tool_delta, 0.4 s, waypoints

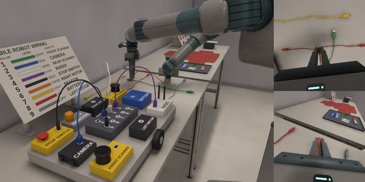R 224 525 1518, 11 52 85, 99 0 -13, 13. L -31 476 1380, 0 100 1, 36 -1 93, 13. Base. Camera 542, 0 39 92, 100 0 0

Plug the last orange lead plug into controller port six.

R513497471494485504487 L496497491500495497487 B500500500
